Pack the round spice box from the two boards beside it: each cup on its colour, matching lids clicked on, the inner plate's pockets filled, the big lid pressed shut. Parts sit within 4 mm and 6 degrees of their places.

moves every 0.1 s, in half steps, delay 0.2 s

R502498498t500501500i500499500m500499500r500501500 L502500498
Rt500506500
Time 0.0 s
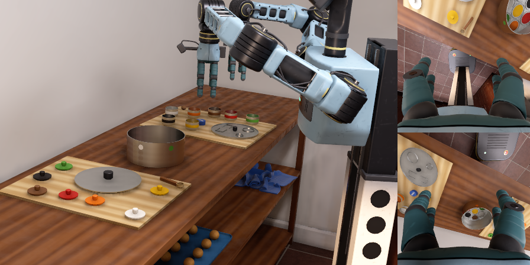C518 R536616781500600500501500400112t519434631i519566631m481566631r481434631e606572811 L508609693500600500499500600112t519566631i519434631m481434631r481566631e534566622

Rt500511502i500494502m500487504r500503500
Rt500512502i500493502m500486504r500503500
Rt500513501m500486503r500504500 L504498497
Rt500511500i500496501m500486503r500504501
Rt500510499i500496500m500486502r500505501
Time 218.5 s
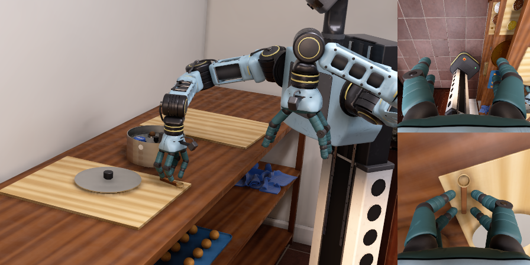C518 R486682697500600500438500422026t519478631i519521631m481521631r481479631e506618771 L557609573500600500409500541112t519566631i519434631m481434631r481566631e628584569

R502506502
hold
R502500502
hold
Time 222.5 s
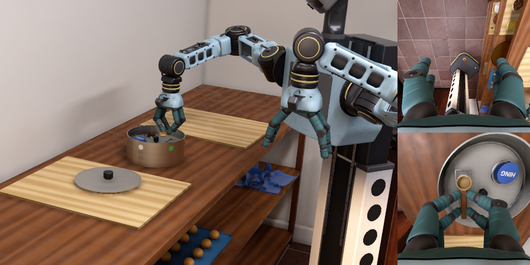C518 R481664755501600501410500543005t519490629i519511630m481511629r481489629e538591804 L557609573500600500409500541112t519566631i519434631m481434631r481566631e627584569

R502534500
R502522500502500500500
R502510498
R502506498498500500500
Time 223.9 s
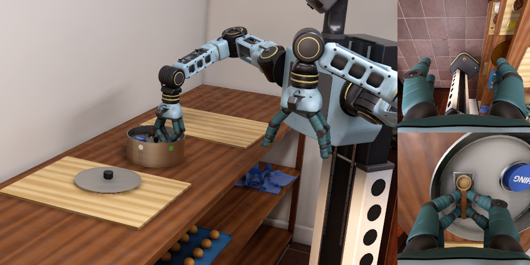C518 R481672755500600501409500541005t519489629i519511630m481511629r481489629e536593803 L557609573500600500409500541112t519566631i519434631m481434631r481566631e627584569

Rt500495500i500505500m500505500r500495500
Rt500481501i500519501m500519501r500481501
Rt500477501i500523501m500523501r500477501
Rt500483500i500524500r500482500
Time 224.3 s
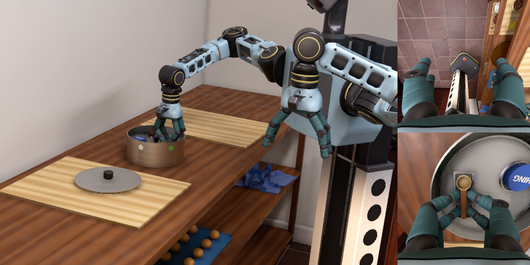C518 R481672755500600501409500541011t519486629i519514630m481514630r481486630e536593803 L557609573500600500409500541112t519566631i519434631m481434631r481566631e627584569

Rt500495500i500508500m500507500r500493500
Ri500499500m500499500r500500501
Rt500503501i500493500m500494500r500505500
Rt500508499i500486498m500486498r500513498
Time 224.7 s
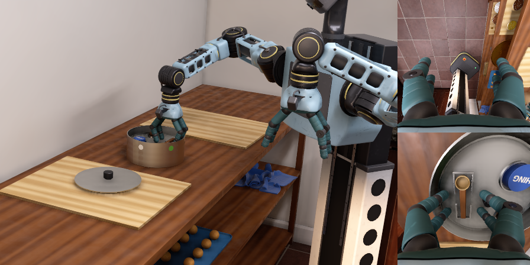C518 R481672755500600501409500541053t519467630i519536630m481535631r481467630e536593803 L557609573500600500409500541112t519566631i519434631m481434631r481566631e627584569

Rt500513498i500480496m500480496r500520496
Rt500498501i500502501m500503501r500496501
R502494500
R502474500t500492501m500512502
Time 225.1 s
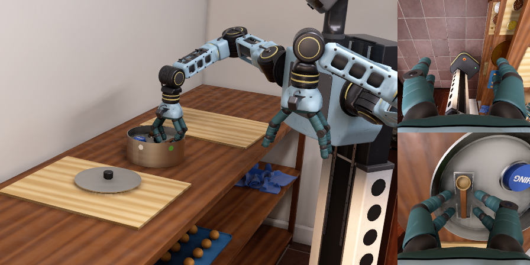C518 R481672755500600501409500541032t519475630i519523629m481523630r481478629e536593803 L557609573500600500409500541112t519566631i519434631m481434631r481566631e627584569

R500452498r500494500
R494436489
R484432474
R464446447500502500500i500501500
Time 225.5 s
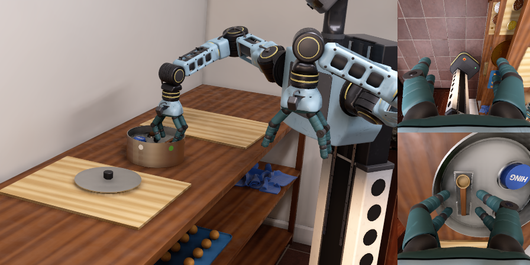C518 R481669755500600501409500541046t519468631i519530631m481531631r481469631e537592803 L557609573500600500409500541112t519566631i519434631m481434631r481566631e627584569

R444466419500504500500
R426486394500506500500
R416498379500506500500e388570413
R410508372498506502500
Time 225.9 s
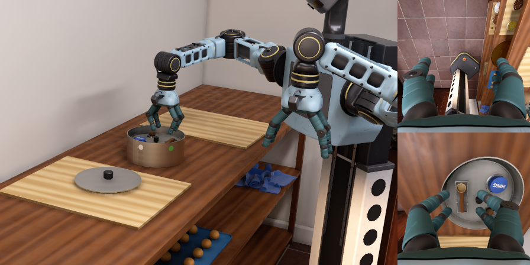C518 R476659748500600501409500542047t519468631i519531631m481532631r481468631e530596800 L557609573500600500409500541112t519566631i519434631m481434631r481566631e627584569

R410520370500506502500
R414538371
R417554375501504504500
R422560384501504504500
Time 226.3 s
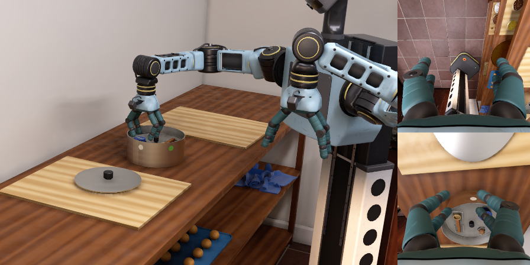C518 R461660727501600500411501545047t519468631i519532631m481532631r481468631e512608784 L557609573500600500409500541112t519566631i519434631m481434631r481566631e627584569

R428560395501504504500
R443548417499504504500
R459536439
R477520467499502506500
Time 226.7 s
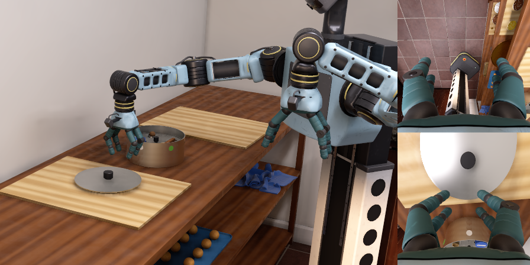C518 R447669706502600501412502548047t519468631i519532631m481532631r481468631e501615760 L557609573500600500409500541112t519566631i519434631m481434631r481566631e628584569

hold
R498502498
hold
R500500502
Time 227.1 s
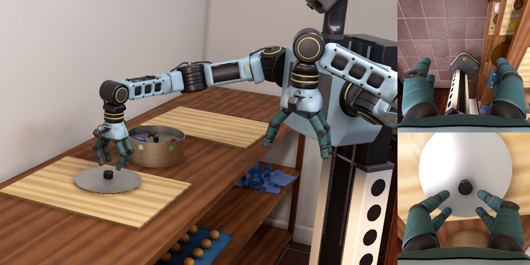C518 R441674698501600500413500549047t519468631i519532631m481532631r481468631e499616749 L557609573500600500409500541112t519566631i519434631m481434631r481566631e628584569

hold
R498508502
R496524503
R497538505
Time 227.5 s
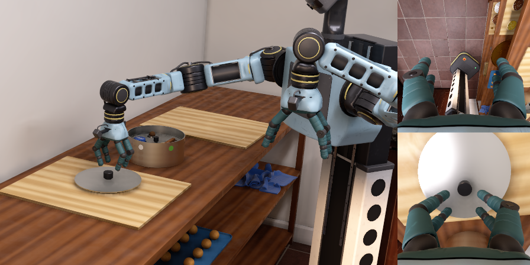C518 R441674698500600500413500549047t519468631i519532631m481532631r481468631e499616749 L557609573500600500409500541112t519566631i519434631m481434631r481566631e628584569

R499546504
R500536502
R502522502
hold
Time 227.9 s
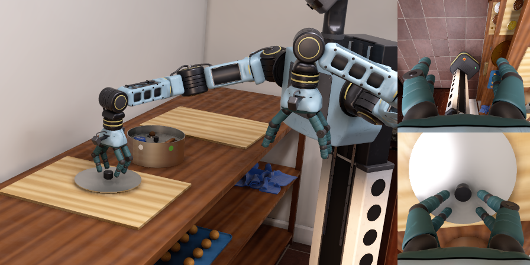C518 R440681699500600500413500549047t519468631i519532631m481532631r481468631e499618748 L557609573500600500409500541112t519566631i519434631m481434631r481566631e628584569

hold
hold
Rt500506500i500494500m500494500r500506500
Rt500512500i500488500m500488500r500512500
Rt500512500i500488500m500488500r500512500
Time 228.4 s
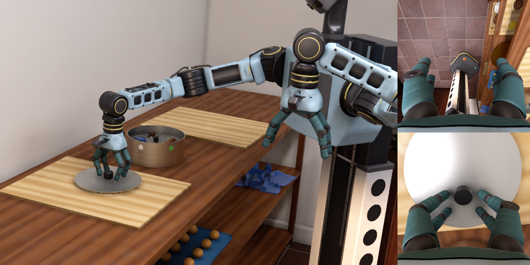C518 R440683699499600500413499549047t519468631i519532631m481532631r481468631e499619747 L557609573500600500409500541112t519566631i519434631m481434631r481566631e628584569

Rt500504499i500493498m500493498r500506499
Rt500512496i500480493m500481493r500518494
Rt500519492i500470486m500471486r500528487
Rt500522491i500468484m500472485r500529485
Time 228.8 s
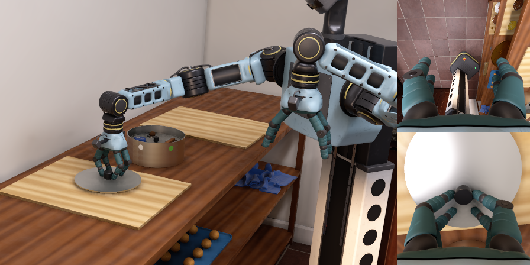C518 R440682699499600500413499549028t519478631i519522631m481521631r481479631e499619747 L557609573500600500409500541112t519566631i519434631m481434631r481566631e628584569

R502496502t500523491i500468484m500481490r500519490
Rt500521492i500470485m500486493r500515492
R500494502t500520492i500471486m500488494r500513493
R502488502t500518494i500473488m500489495r500512495
R507472507t500517494i500474489m500491495r500510495e496484511
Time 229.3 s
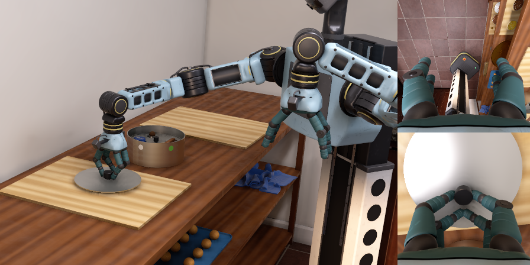C518 R440683699500600500413499549023t519480630i519520630m481505625r481494626e499619747 L557609573500600500409500541112t519566631i519434631m481434631r481566631e628584569

R514452516t500516495i500475490m500492496r500509496
R530430536t500515495i500476491m500493497r500508496
R542410554t500514495i500478491m500494497r500506497
R557400573500500498500t500513496i500479492m500495498r500505498
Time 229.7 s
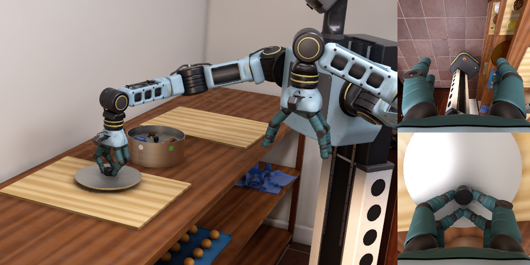C518 R441679700499600501413499549024t519480630i519520631m481505626r481494626e499617750 L557609573500600500409500541112t519566631i519434631m481434631r481566631e628584569

R565402584i500480492m500496498r500504498
R572424595t500512497i500481493m500497499
R580450602m500498499r500503498
R587476611t500511497i500482494r500502499
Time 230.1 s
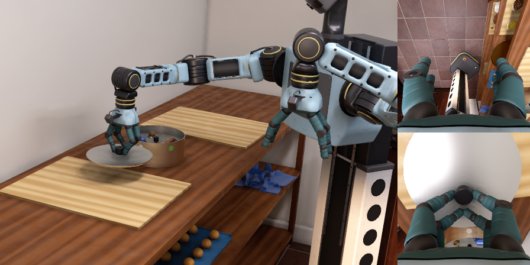C518 R449664710499600500413499549024t519480630i519520631m481506626r481493627e502612766 L557609573500600500409500541112t519566631i519434631m481434631r481566631e628584569

R594490618i500483494m500499499r500501499
R599496623t500510497i500485495m500500501r500501500
R599496625t500509497m500501500r500499500
R594496618t500508497i500486495
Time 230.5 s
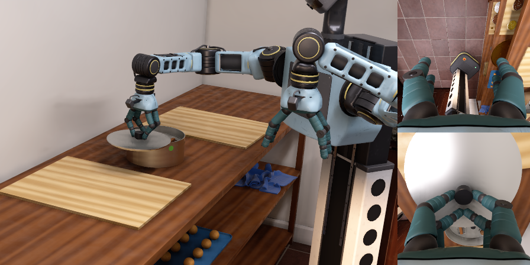C518 R463658728499600500413499549024t519480631i519520631m481506626r481493627e514607786 L557609573500600500409500541112t519566631i519434631m481434631r481566631e628584569

R586496607m500501500r500499500
R569498585e593444543
R552498563t500510497i500484495m500498500r500502500e571462526
R530498536t500511497i500482494m500496499r500504499e540482514
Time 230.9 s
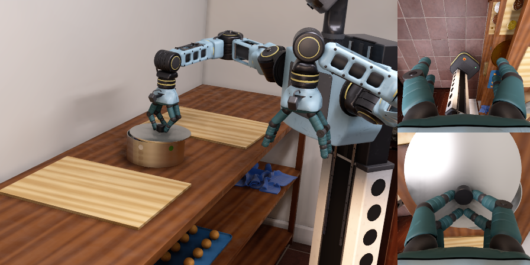C518 R479657748499600500413499549025t519479631i519520631m481507627r481492627e533594802 L557609573500600500409500541112t519566631i519434631m481434631r481566631e627584569

R515498518i500482493
hold
Rt500510497i500484494m500499499r500502499
Ri500485495m500500499r500501500
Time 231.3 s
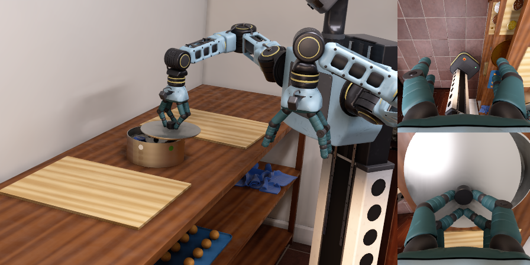C518 R485657756500600500413500549024t519480631i519520631m481506627r481493627e542589805 L557609573500600500409500541112t519566631i519434631m481434631r481566631e627584569

Rt500509497i500486495m500501500r500499500
R495498505
R478498515502500498500
R459498526504500497500
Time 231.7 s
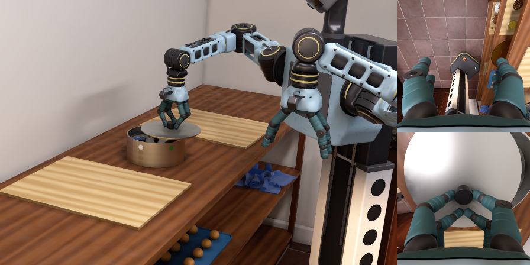C518 R485657756500600500413500549024t519479631i519520631m481507627r481493627e542589805 L557609573500600500409500541112t519566631i519434631m481434631r481566631e627584569

R442498535508500497500
R442500535i500485495m500499500r500501500
R455506527506500499500
R474512518504500499500
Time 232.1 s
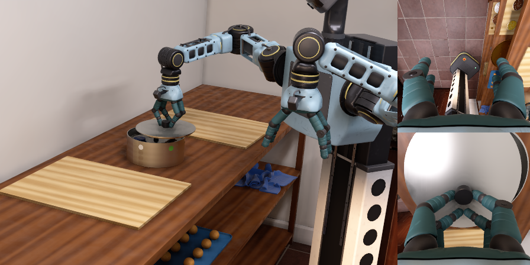C518 R479657760502600502413501549025t519480631i519520631m481507627r481492627e539591804 L557609573500600500409500541112t519566631i519434631m481434631r481566631e627584569

R489516508
R496516503
R500514500
R502510500
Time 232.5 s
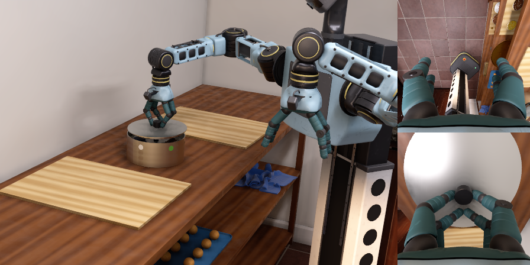C518 R473660764503600505413501549025t519480631i519520631m481507627r481492627e535593803 L557609573500600500409500541112t519566631i519434631m481434631r481566631e628584569

R501506496
R501504496498500502500
R502504498494500503500
R502506502493500505500
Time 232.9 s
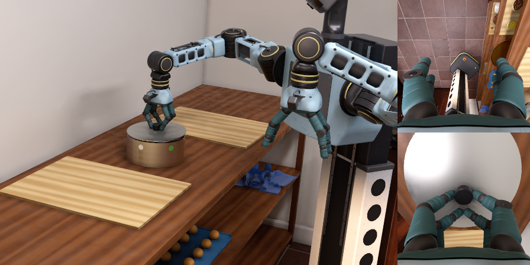C518 R472662764503600505413500549025t519480631i519520631m481507627r481492627e534594802 L557609573500600500409500541112t519566631i519434631m481434631r481566631e628584569

R503510504491500505500
R502512502
R502516502
R502518500
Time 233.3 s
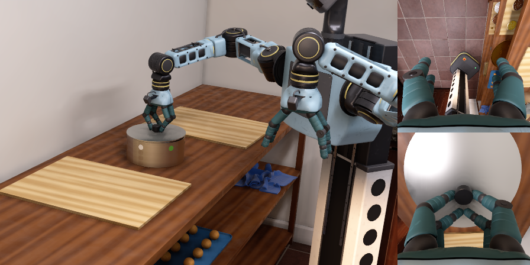C518 R472663763501600502413500549025t519480631i519520631m481507627r481492627e535593803 L557609573500600500409500541112t519566631i519434631m481434631r481566631e628584569

R504522499
R502526502t500510497i500484494m500498499r500502499
R502526502500500498500t500511497i500482494m500497498r500504498
Rt500512497i500480494m500495498r500505498
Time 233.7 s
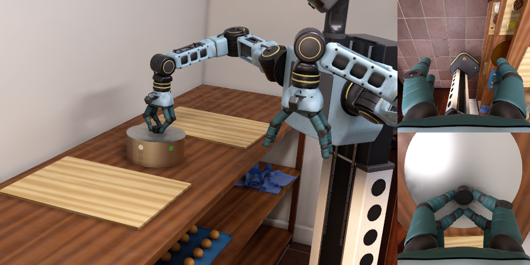C518 R473665763499600500413499549025t519480630i519521631m481507627r481492627e536593803 L558609573500600500409500541112t519566631i519434631m481434631r481566631e627584569

Rt500513496i500478492m500494497r500507497
Ri500477492m500493497
hold
R500522500r500506497
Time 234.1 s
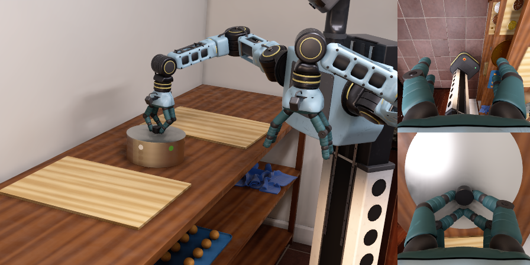C518 R473665763498600499413499550024t518480630i519521630m481506626r481494627e536592803 L558610573500600500409500541112t519566631i519434631m481434631r481566631e627584569

R500516500m500494497
R500510500
R500502500
R500496500
R502490500
R502486500i500480493m500495498r500505498
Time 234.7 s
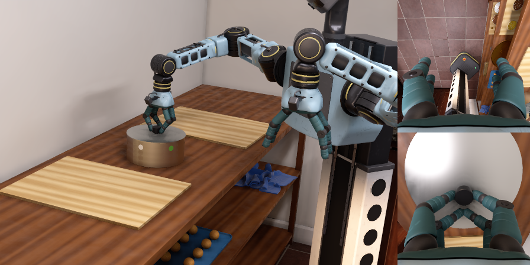C518 R473665764499600499413499549024t518480630i519520630m481506626r481494627e536593803 L557609573500600500409500541112t519566631i519434631m481434631r481566631e627584569

R502486500t500513496m500496498r500504498
Ri500481493m500497498
Rt500512496i500483494m500497499r500503499
Rt500511496i500484494m500498499r500502499
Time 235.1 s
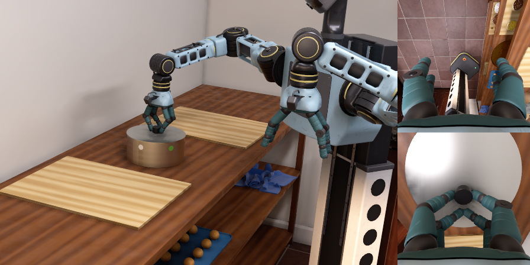C518 R472664764500600500413500549024t518479631i519520631m481506626r481493627e536593803 L557609573500600500409500541112t519566631i519434631m481434631r481566631e627584569

Rt500511497i500485495m500499500r500501500
Rt500510497r500500499
R504494499t500505499i500492498m500499500r500500499
R504500499t500500499i500500499m500499500r500501500
R504504499t500498500i500502500m500502500r500499500
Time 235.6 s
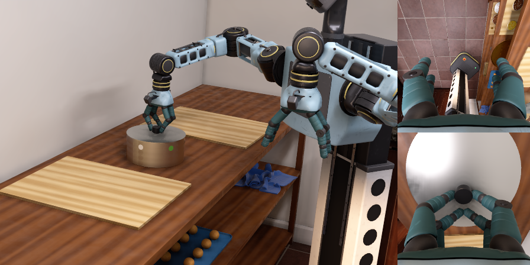C518 R472664764500600500413500549025t518479631i519520631m481507627r481493627e536592803 L557609573500600500409500541112t519566631i519434631m481434631r481566631e628584569

Rt500496500i500504500m500504500r500497501
R502490500t500489500i500510500m500516502r500484502
R502470500t500478500i500523499m500530504r500470504
R506444499t500470500i500530499m500540504r500460503
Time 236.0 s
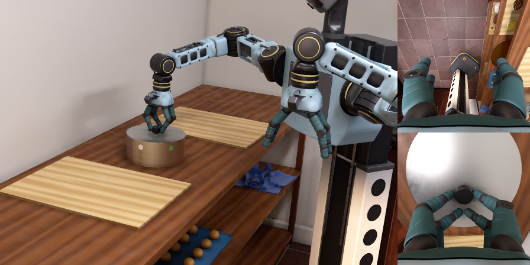C518 R473664764500600500413500549032t518476631i519524631m481509627r481490627e536592803 L557609573500600500409500541112t519566631i519434631m481434631r481566631e628584569

R516422498t500468500i500531500m500544502r500456502
R531412493m500532500
R551414489t500488499i500515499m500519498r500481498
R559426487e538486511
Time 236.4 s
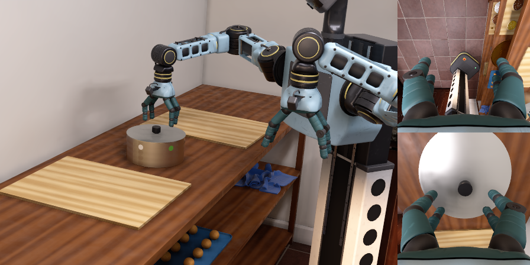C518 R474654763499600499413500549098t518441632i519555632m481553633r481447633e538591804 L557609573500600500409500541112t519566631i519434631m481434631r481566631e627584569

R557444488t500499500m500504499r500497499e534492509
R541464490
R523482495
R510492499
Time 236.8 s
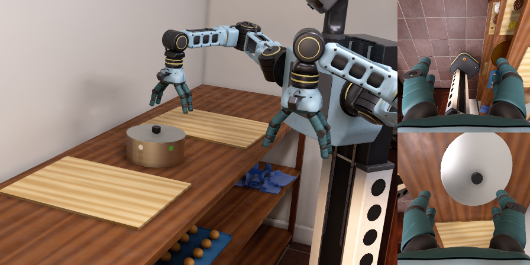C518 R483642761499600500413499549112t518434631i519566631m481565631r481435631e545588806 L557609573500600500409500541112t519566631i519434631m481434631r481566631e627584569

hold
hold
hold
hold
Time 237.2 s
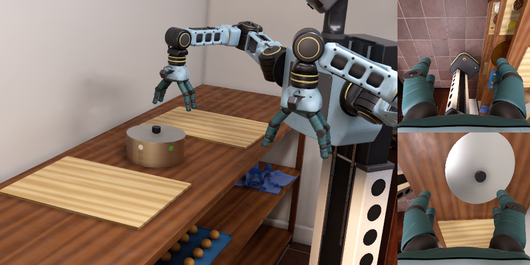C518 R484641761500600500413500549112t518434631i519566631m481566631r481434631e546588806 L557609573500600500409500541112t519566631i519434631m481434631r481566631e627584569

hold
hold
hold
hold
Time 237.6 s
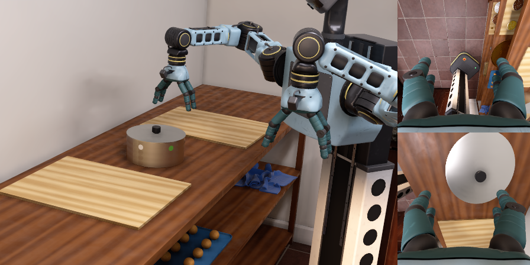C518 R484641761500600500413500549112t518434631i519566631m481566631r481434631e546588806 L557609573500600500409500541112t519566631i519434631m481434631r481566631e627584569

hold
hold
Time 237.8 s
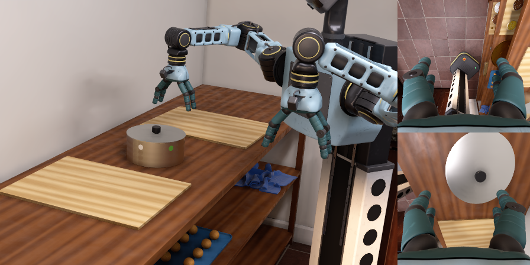C518 R484641761500600500413500549112t518434631i519566631m481566631r481434631e546588806 L557609573500600500409500541112t519566631i519434631m481434631r481566631e627584569

hold
hold
hold
hold
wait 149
done
